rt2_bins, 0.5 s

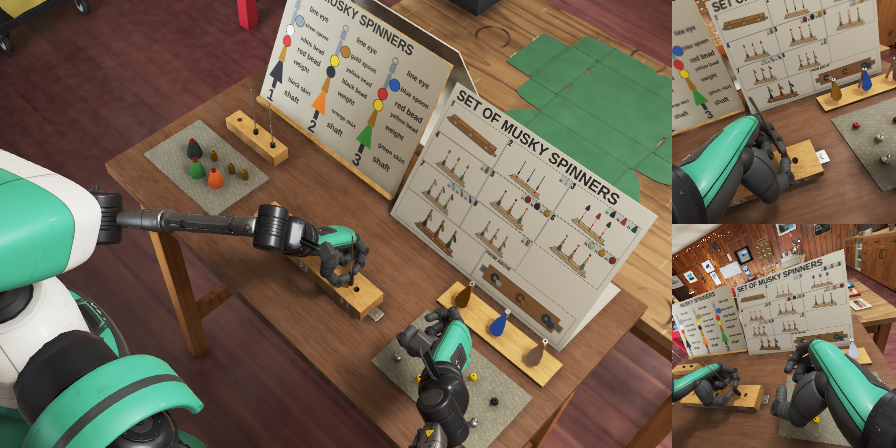R 490 -264 155, 12 81 -58, 99 -15 1, 11, tips 18 28 106, 18 65 107, 6 43 74, -10 40 66, -22 39 60. L 519 -90 61, 3 -36 -93, -100 -8 0, 1, tips 17 -34 106, 19 -56 108, 6 -44 67, -10 -42 60, -21 -41 54. Base. Camera -10 -590 1181, 42 43 -80, 72 -69 1

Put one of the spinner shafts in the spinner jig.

0 128 128 128 128 128 128 226 128 128 128 128 128 128 128 128 128 128 128 128 128 128 128 130 123 127 128 128 128 255 128 128 128 128 128 128 128 127 128 128 128 128 128 128 128 128 128 128
